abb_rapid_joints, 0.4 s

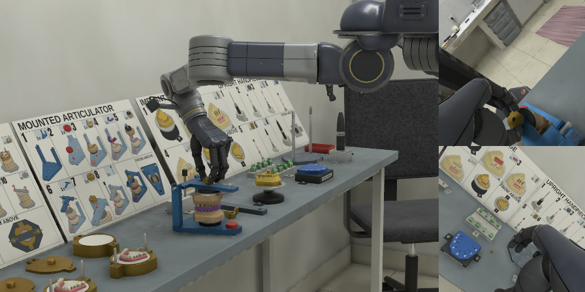R joints 98 68 -60 108 78 -86 -4, 386 -437 237, 0 0 -100, 100 9 0, 68, tips 15 5 124, 23 88 125, 6 88 125, -10 41 66, -21 40 59. L joints 24 91 -106 62 113 -110 -156, 462 197 126, 0 0 -100, 97 -25 0, 20, tips 14 -30 123, 23 -65 125, 6 -65 124, -10 -43 56, -22 -42 50. Torso joints 576. Base. Camera -436 1566 521, 52 -83 -19, -85 -53 -2
T_ROB_R: MoveAbsJ [98.2,67.9,-60.4,108.3,78.3,-86.4,-4.3], vmax, fine, tool0;
T_ROB_R: g_MoveTo 68.4;
T_ROB_R: Set_thumb [15.3,4.7,124.2];
T_ROB_R: Set_index [23.3,87.8,125.3];
T_ROB_R: Set_middle [6.1,88.4,125.4];
T_ROB_R: Set_ring [-9.8,40.5,65.8];
T_ROB_R: Set_little [-20.9,39.6,59.4];
T_ROB_L: MoveAbsJ [23.8,91.1,-106.0,62.3,113.1,-110.3,-156.5], vmax, fine, tool0;
T_ROB_L: g_MoveTo 19.5;
T_ROB_L: Set_thumb [13.7,-30.1,123.5];
T_ROB_L: Set_index [23.3,-64.6,124.5];
T_ROB_L: Set_middle [6.3,-64.5,124.1];
T_ROB_L: Set_ring [-10.2,-42.9,55.9];
T_ROB_L: Set_little [-22.0,-42.0,50.5];
Set_torso [576.4];
Set_base [0.0,0.0,0.0];

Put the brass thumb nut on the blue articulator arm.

T_ROB_R: MoveAbsJ [98.2,67.7,-60.6,108.3,78.1,-86.3,-4.4], vmax, fine, tool0;
T_ROB_R: g_MoveTo 68.7;
T_ROB_R: Set_thumb [15.4,5.1,124.2];
T_ROB_R: Set_middle [6.0,88.6,125.4];
T_ROB_R: Set_little [-20.7,39.6,59.5];
T_ROB_L: MoveAbsJ [24.3,87.4,-100.7,62.2,107.7,-113.2,-155.1], vmax, fine, tool0;
T_ROB_L: g_MoveTo 4.3;
T_ROB_L: Set_thumb [15.3,-43.4,119.6];
T_ROB_L: Set_index [22.1,-57.4,122.7];
T_ROB_L: Set_middle [6.3,-58.9,122.5];
T_ROB_L: Set_ring [-10.5,-42.4,55.6];
T_ROB_L: Set_little [-21.6,-41.9,50.4];
Set_torso [577.9];
Set_base [0.0,0.1,0.0];
